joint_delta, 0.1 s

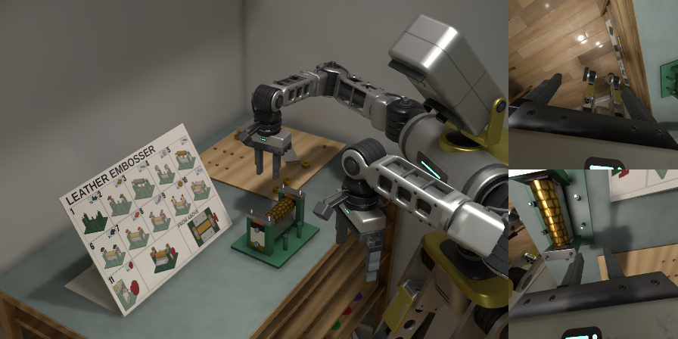R joints 87 80 -76 118 94 -100 -3, 356 -356 148, 0 0 -100, 66 -76 0, 37. L joints 123 45 -97 111 -62 97 -113, 369 165 263, 0 0 -100, 0 -100 0, 110. Torso joints 415. Base. Camera 862 1045 1045, -27 -81 -51, -95 32 -1

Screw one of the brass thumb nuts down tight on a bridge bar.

R481563510511499512197500 B500500500
